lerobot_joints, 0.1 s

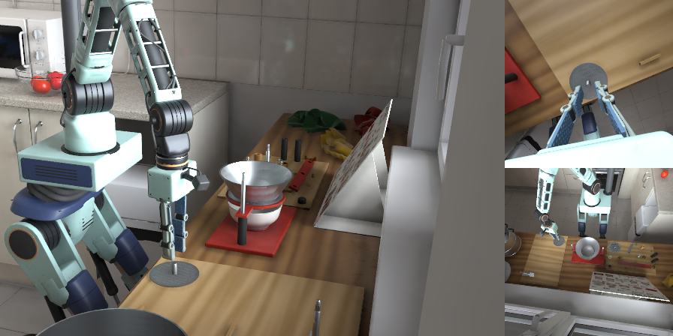R joints 40 29 1 115 0 36 -29, 372 -279 78, 1 0 -100, -19 -98 0, 29. Torso joints 344. Base. Camera 786 -1311 663, -22 91 -34, 97 25 3
{"j1.pos": 40.2, "j2.pos": 28.7, "j3.pos": 0.9, "j4.pos": 114.5, "j5.pos": -0.1, "j6.pos": 36.4, "j7.pos": -28.6, "grip.pos": 21, "t1.pos": 344.0, "forward.pos": 0.0, "left.pos": 0.0, "turn_left.pos": 0.0}

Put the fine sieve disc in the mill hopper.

{"j1.pos": 40.2, "j2.pos": 29.9, "j3.pos": 1.0, "j4.pos": 114.7, "j5.pos": -0.2, "j6.pos": 35.1, "j7.pos": -29.0, "grip.pos": 23, "t1.pos": 344.0, "forward.pos": -0.1, "left.pos": 0.0, "turn_left.pos": 0.0}
